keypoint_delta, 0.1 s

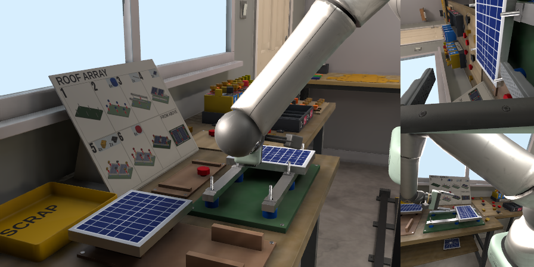R 120 241 891, 27 26 93, -7 96 -25, 94. Base. Camera 1197, 0 26 97, 100 1 0

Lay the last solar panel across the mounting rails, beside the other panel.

R500493459442500510455500509 B500500500
